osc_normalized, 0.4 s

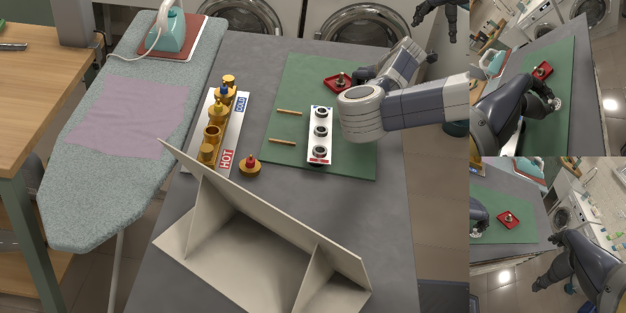R 467 -160 200, 0 0 -100, 100 0 0, 96, tips 15 -12 123, 21 106 124, 4 106 125, -13 107 122, -28 104 102. L 493 46 52, 0 0 -100, -93 37 0, 6, tips 15 -36 124, 24 -57 126, 6 -56 125, -10 -40 66, -21 -40 60. Base. Camera -121 1122 893, 54 -51 -67, -67 -74 3

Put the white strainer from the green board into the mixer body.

[0.000, 0.000, 0.000, 0.000, 0.000, 0.000, -1.00, 0.000, 0.000, 0.000, 0.000, 0.000, 0.000, 0.000, 0.000, 0.000, 0.000, 0.000, 0.000, 0.000, 0.000, 0.000, 0.003, 0.005, 0.120, 0.000, 0.001, 0.007, 1.00, 0.007, -0.054, -0.019, -0.005, 0.016, -0.011, 0.000, 0.025, -0.012, 0.000, 0.005, -0.019, 0.010, -0.001, -0.017, 0.000, 0.000, 0.000]
